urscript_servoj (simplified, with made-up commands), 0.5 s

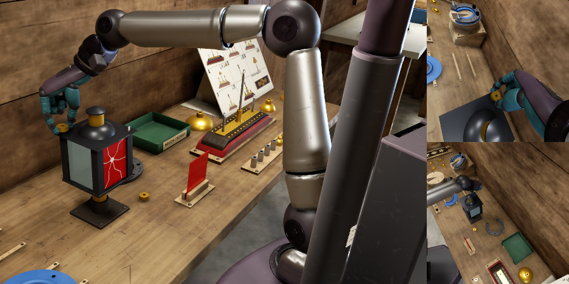R joints 4 23 34 80 10 50 -39, 546 265 231, 0 0 -100, 52 85 0, 2, tips 3 34 125, 28 58 126, 7 44 70, -9 39 64, -21 40 56. Torso joints 575. Camera -295 596 665, 65 -60 -46, -64 -76 8
servoj([0.0766, 0.3985, 0.5880, 1.3931, 0.1802, 0.8707, -0.6877])
rq_move(251)
set_thumb([0.003, 0.034, 0.125])
set_index([0.028, 0.058, 0.126])
set_middle([0.007, 0.044, 0.070])
set_ring([-0.009, 0.039, 0.064])
set_little([-0.021, 0.040, 0.056])
set_torso([0.575])

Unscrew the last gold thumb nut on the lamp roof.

rq_move(214)
set_thumb([0.012, 0.024, 0.125])
set_index([0.019, 0.067, 0.126])
set_middle([0.007, 0.044, 0.069])
set_ring([-0.009, 0.040, 0.064])
